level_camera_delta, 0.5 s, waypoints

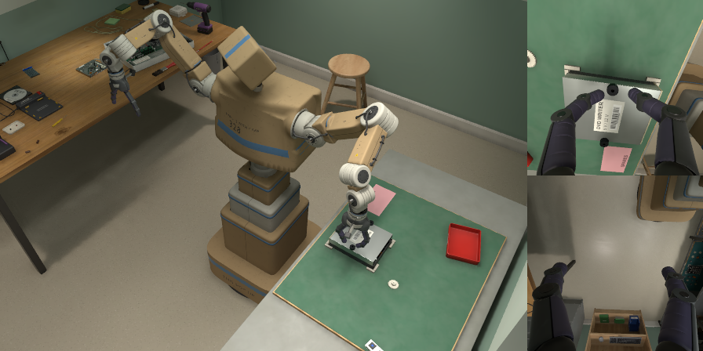R -586 1119 1540, 0 100 0, 81 0 -59, 126, tips 0 -74 146, 0 74 147. L 278 1284 964, 0 100 0, -90 0 44, 32, tips 0 26 146, 0 -23 147. Base. Camera 1386, -1 70 71, 100 2 0

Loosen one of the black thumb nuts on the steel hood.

R500500500500500500500 L499503500500500500497t500497500i500499500 B500500500
